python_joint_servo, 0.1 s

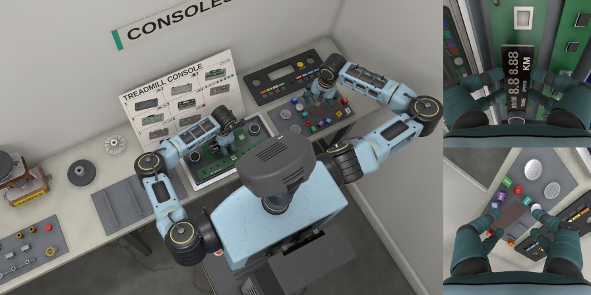R joints 28 94 -39 117 87 -79 -15, 373 -413 133, 0 -1 -100, 76 65 -1, 47, tips 19 -32 131, 19 32 131, -19 32 131, -19 -32 131. L joints 69 7 -95 82 -110 80 -102, 419 -44 19, 0 0 -100, -100 -1 0, 31, tips 19 24 109, 19 -23 109, -19 -23 109, -19 23 109. Torso joints 676. Base. Camera -118 229 1435, 34 -17 -92, -45 -89 0
right.servo_j([0.483, 1.635, -0.676, 2.042, 1.527, -1.378, -0.263])
right.gripper.move(0.047)
right.move_thumb(0.019, -0.032, 0.131)
right.move_index(0.019, 0.032, 0.131)
right.move_middle(-0.019, 0.032, 0.131)
right.move_ring(-0.019, -0.032, 0.131)
left.servo_j([1.196, 0.124, -1.652, 1.426, -1.928, 1.399, -1.785])
left.gripper.move(0.031)
left.move_thumb(0.019, 0.024, 0.109)
left.move_index(0.019, -0.023, 0.109)
left.move_middle(-0.019, -0.023, 0.109)
left.move_ring(-0.019, 0.023, 0.109)
torso.move(0.676)
base.move(0.000, 0.000, 0.000)

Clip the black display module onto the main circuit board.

right.servo_j([0.484, 1.631, -0.675, 2.039, 1.526, -1.381, -0.264])
right.gripper.move(0.048)
right.move_middle(-0.019, 0.031, 0.131)
left.servo_j([1.191, 0.122, -1.656, 1.419, -1.931, 1.393, -1.788])
left.gripper.move(0.015)
left.move_thumb(0.019, 0.018, 0.107)
left.move_index(0.019, -0.015, 0.105)
left.move_middle(-0.019, -0.015, 0.105)
left.move_ring(-0.019, 0.015, 0.105)
